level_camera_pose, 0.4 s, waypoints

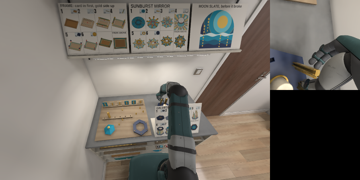R 303 784 681, 46 88 -12, -51 38 77, 33, tips 15 22 124, 24 71 126, 7 70 126. Base. Camera 1706, 0 68 74, 100 0 0
R576696420546588488449538577033t500500500i500500500m500500500 B500500500

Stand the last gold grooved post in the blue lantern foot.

R575692420547588487448539576033
